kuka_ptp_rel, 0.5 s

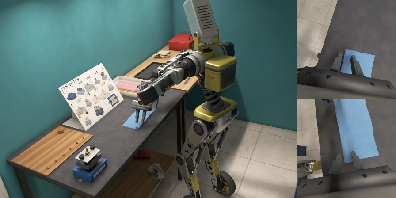R joints 74 -18 -96 80 -99 62 -17, 260 254 41, -14 39 -91, 91 41 3, 32. L joints 94 106 -122 142 54 -96 -24, 178 433 40, -14 39 -91, 91 41 4, 27. Torso joints 427. Base. Camera -991 1304 970, 68 -56 -47, -66 -75 -7

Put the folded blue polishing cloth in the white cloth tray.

R: PTP_REL {A1 -0.96, A2 -0.09, A3 -0.95, A4 -0.69, A5 -0.58, A6 -0.87, A7 -0.40}
L: PTP_REL {A1 -1.16, A2 -1.19, A3 -1.65, A4 -1.01, A5 -1.50, A6 2.06, A7 1.31}
